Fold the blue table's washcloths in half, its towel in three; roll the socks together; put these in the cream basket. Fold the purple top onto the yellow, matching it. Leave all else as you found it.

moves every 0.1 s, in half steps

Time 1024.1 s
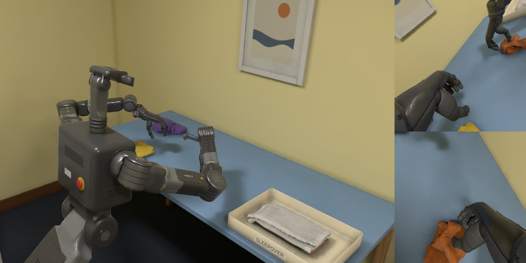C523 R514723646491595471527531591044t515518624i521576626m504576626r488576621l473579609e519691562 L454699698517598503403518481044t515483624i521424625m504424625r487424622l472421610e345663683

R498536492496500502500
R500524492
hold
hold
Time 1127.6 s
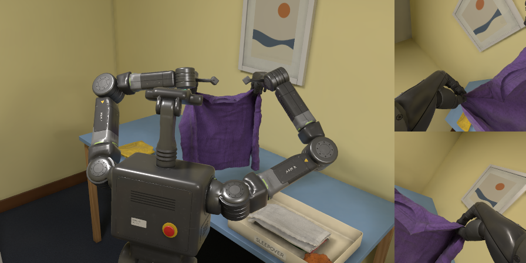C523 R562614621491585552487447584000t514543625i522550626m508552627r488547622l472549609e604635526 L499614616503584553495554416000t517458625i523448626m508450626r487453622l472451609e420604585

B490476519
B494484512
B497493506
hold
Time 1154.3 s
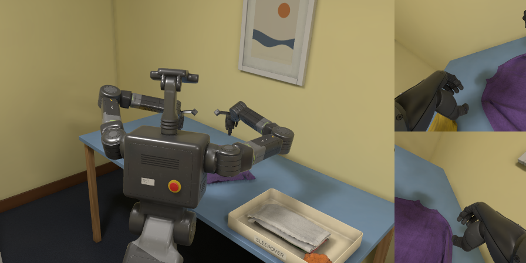C523 R547695708498598521495479598036t515522624i521572625m504572625r488573621l473575609e593661610 L482695709501598521491521403036t515478624i521427625m503428626r488427622l472425609e403637659

R488506416492516500500e530498464 L476506448492508502500
R488504414492516500500e526498468 L474504448494508500500
R488504414492516500500e524498470 L474504448494508500500
R488504414492516500500e522498472 L476504448494508500500
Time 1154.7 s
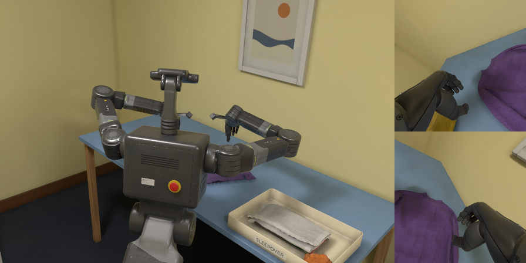C523 R545696691500599517506483598036t515522624i521572625m504572625r488573621l473575609e598661603 L477696698502599517486517402036t515478624i521427625m503428626r488427622l472425609e395637656

R488502414492516500500e518496474 L476502448492510502500
R488504414492516502500e518498474 L476504448492510502500
R488502416494514500500e514496478 L476504448494508502500
R488506414492516500500e514498480 L476506448494508500500
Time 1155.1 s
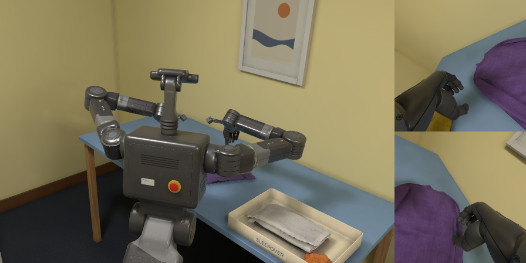C523 R543698674501599513516487598036t515522624i521572625m504572625r488573621l473575609e602661597 L472698688502599512480512403036t515478624i521427625m503428626r488427622l472425609e389637653

R488504414492516500500e510496484 L476504448494508500500
R490502420492514500500 L478504452494508500500
R492500448496508500500 L486502468496506502500
R496500478498504500500
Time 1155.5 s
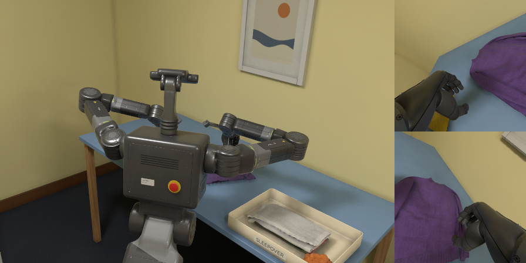C523 R541698661502600510525490596036t515522624i521572625m504572625r488573621l473575609e604660594 L468698680502600509475509404036t515478624i521427625m503428626r488427622l472425609e383638651

L500498498
hold
hold
R500496498
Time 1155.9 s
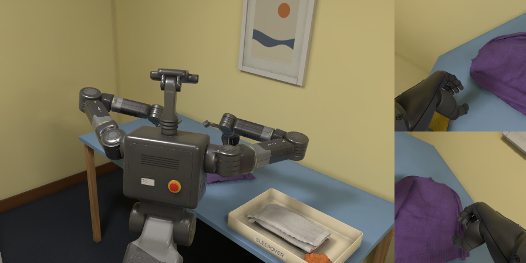C523 R541699661502600509525491596036t515522624i521572625m504572625r488573621l473575609e604660594 L469699680502600509475509404036t515478624i521427625m503428626r488427622l472425609e383638651

hold
B500504496
B499510489
B498518481
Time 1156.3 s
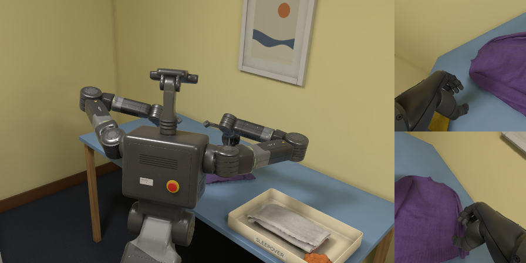C523 R542699660502600509527491596036t515522624i521572625m504572625r488573621l473575609e602660593 L469698681502600509473509404036t515478624i521427625m503428626r488427622l472425609e382638652

B498525474
B498532467
B497538460
B497543454
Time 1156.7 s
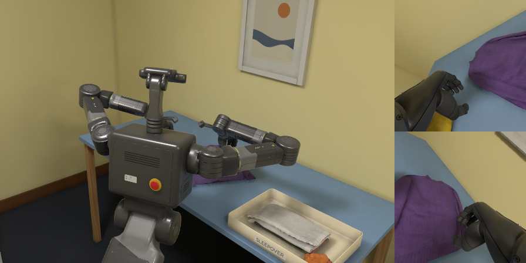C523 R537699655503600509537491592036t515522624i521572625m504572625r488573621l473575609e592660583 L468698684503600508462509408036t515478624i521427625m503428626r488427622l472425609e379638663

B497549448
B497554443
B497559438
B497563434
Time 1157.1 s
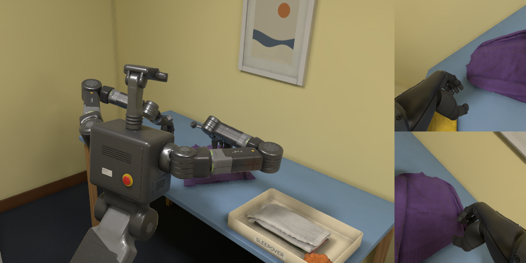C523 R530699649504600508553491584036t515522624i521572625m504572625r488573621l473575609e572660568 L467698689504600508447509416036t515478624i521427625m503428626r488427622l472425609e376638684

B497565431
B497568428
B497569427
B497569427
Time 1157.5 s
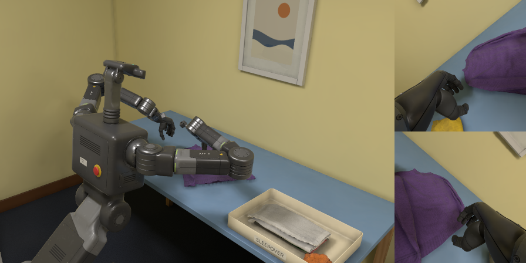C523 R520698642506600507570491571036t515522624i521572625m504572625r488573621l473575609e544660554 L466698695506600507430509430036t515478624i521427625m503428626r488427622l472425609e377638710

B498569427
B498569427
B497566430
B497564433
